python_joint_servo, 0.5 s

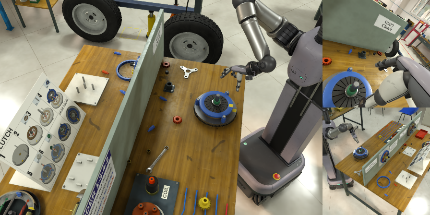R joints 137 34 51 137 91 98 -1, 385 -151 239, 32 -4 -95, 8 -99 7, 81, tips 13 -10 103, 20 87 105, 6 89 105, -8 34 55. Torso joints 797. Base. Camera 1164 490 1244, -34 -53 -78, -84 54 0
arm.servo_j([2.390, 0.601, 0.895, 2.384, 1.580, 1.713, -0.025])
arm.gripper.move(0.081)
arm.move_thumb(0.013, -0.010, 0.103)
arm.move_index(0.020, 0.087, 0.105)
arm.move_middle(0.006, 0.089, 0.105)
arm.move_ring(-0.008, 0.034, 0.055)
torso.move(0.797)
base.move(0.000, 0.000, 0.000)

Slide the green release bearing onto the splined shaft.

finish()
